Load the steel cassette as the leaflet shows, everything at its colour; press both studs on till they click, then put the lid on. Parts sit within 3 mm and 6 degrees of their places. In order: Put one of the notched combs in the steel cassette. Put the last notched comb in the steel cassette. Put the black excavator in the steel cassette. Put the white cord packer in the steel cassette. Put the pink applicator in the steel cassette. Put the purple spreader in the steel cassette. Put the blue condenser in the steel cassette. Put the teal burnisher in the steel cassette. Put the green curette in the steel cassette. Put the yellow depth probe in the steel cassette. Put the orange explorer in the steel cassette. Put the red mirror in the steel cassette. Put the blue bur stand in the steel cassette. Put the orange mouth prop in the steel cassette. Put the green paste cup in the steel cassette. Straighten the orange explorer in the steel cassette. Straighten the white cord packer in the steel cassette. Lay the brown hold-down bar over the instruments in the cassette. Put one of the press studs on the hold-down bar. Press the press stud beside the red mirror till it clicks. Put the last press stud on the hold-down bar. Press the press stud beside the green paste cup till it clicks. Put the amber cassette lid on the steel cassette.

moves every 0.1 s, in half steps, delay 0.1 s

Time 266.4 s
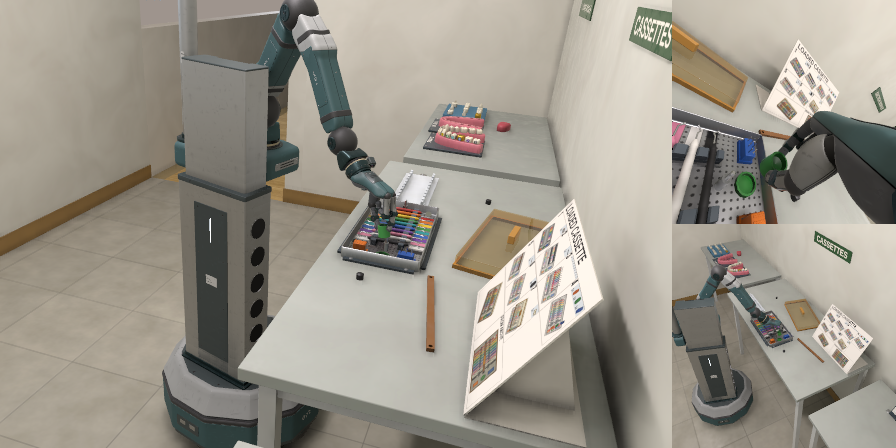C524 R540642566516597479560474424014t516527624i516566625m507545562e479528637

R503534503497496503500
R501534501
R500534500
R500530500
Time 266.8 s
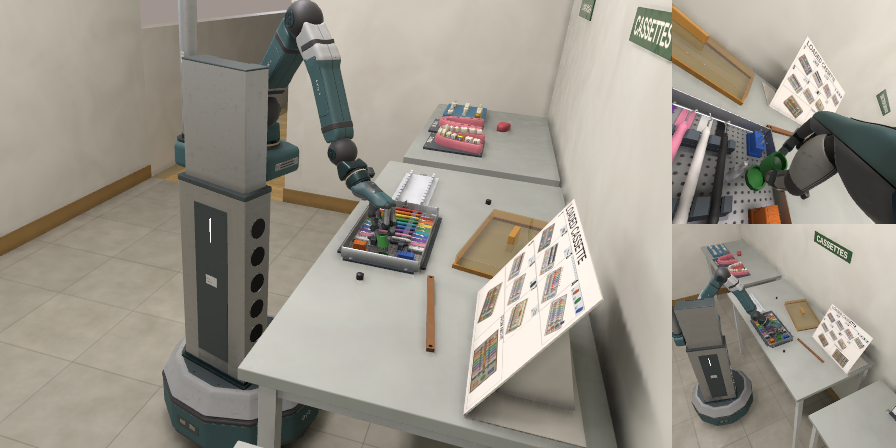C524 R540649566515597478562474426014t516527624i516566625m507545562e483531633

R500524500
R497514503
R497506506
R499502501506500503500
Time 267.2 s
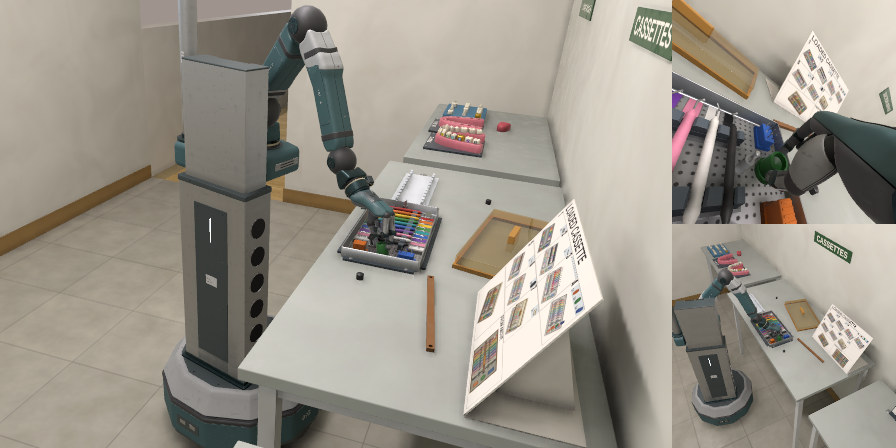C524 R540655567515597478562474426014t516527624i516566625m507545562e485534631

R501504499510500507500
R504506496514500511500
R506506494517500514500
R506506492517500514500
